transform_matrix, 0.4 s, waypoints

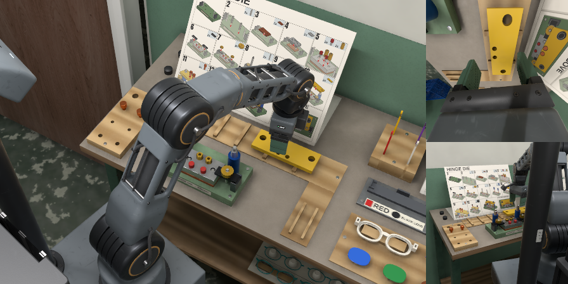R 513 -46 86, 0 0 -100, 92 39 0, 71. Base. Camera -248 -487 1152, 47 41 -78, 67 -74 1
matrix: -0.386 0.923 -0.001 0.513 0.923 0.386 -0.004 -0.046 -0.003 -0.002 -1.000 0.086; gripper: 0.071
base: 0.000 0.000 0.000

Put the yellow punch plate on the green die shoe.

matrix: -0.223 0.975 0.004 0.528 0.975 0.223 -0.005 -0.052 -0.005 0.003 -1.000 0.036
